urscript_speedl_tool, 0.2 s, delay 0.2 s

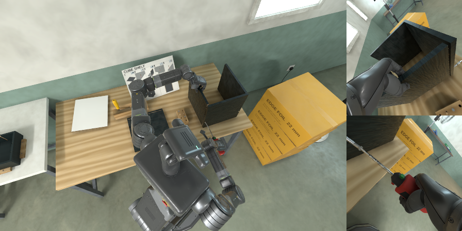R 285 1229 460, 1 100 -2, 92 0 40, 0, tips 17 38 120, 20 49 120, 5 43 119, -12 46 119, -28 62 109. L 168 1007 800, 0 100 0, -97 0 -25, 8, tips 13 -30 124, 21 -54 125, 6 -54 125, -13 -52 121, -29 -52 109. Base. Camera 2033, -1 86 51, 100 2 0

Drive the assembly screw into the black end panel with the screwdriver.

speedl(in_tool([0.020, 0.001, 0.006, 0.00, 0.00, 0.00]), a=5) # right
rq_move(255) # right
set_thumb([0.000, 0.000, 0.000]) # right
set_index([0.000, 0.000, 0.000]) # right
set_middle([0.000, 0.000, 0.000]) # right
set_ring([0.000, 0.000, 0.000]) # right
set_little([0.000, 0.000, 0.000]) # right
speedl(in_tool([0.000, 0.000, 0.000, 0.00, 0.00, 0.00]), a=5) # left
rq_move(255) # left
set_thumb([0.000, 0.000, 0.000]) # left
set_index([0.000, 0.000, 0.000]) # left
set_middle([0.000, 0.000, 0.000]) # left
set_ring([0.000, 0.000, 0.000]) # left
set_little([0.000, 0.000, 0.000]) # left
set_base([0.000, 0.000, 0.00])
